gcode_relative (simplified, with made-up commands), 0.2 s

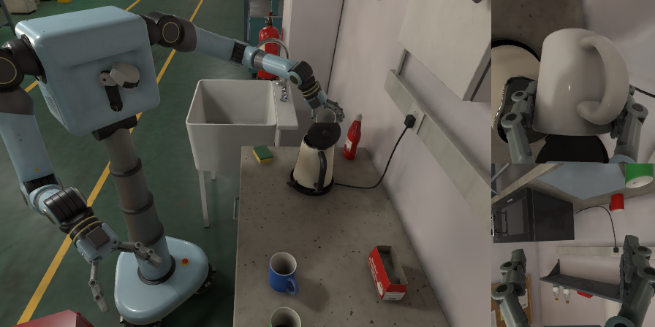R 605 -247 288, 87 12 -47, -14 99 1, 104. L 493 631 256, 51 31 -80, 71 38 60, 78. Camera 1010 -324 894, -56 54 -63, 69 72 0

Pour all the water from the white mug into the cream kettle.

T2 G91 G1 X0.2 Y-0.8 Z-1.1 A6.8 B-0.4 C-0.1 S68.7
